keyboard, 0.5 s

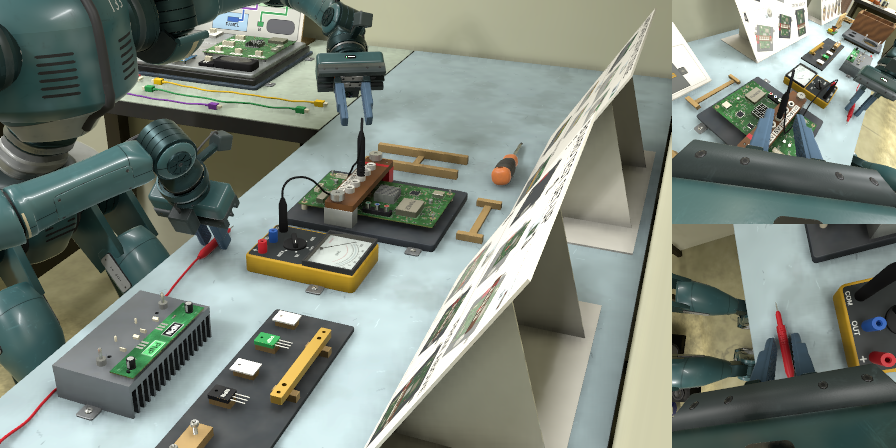R -180 597 1121, 18 87 47, 93 1 -36, 22. L 33 476 1309, 10 50 -86, -99 0 -11, 28. Base. Camera 1413, 0 46 89, 100 0 0

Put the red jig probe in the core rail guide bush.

R> a1 r9 x22
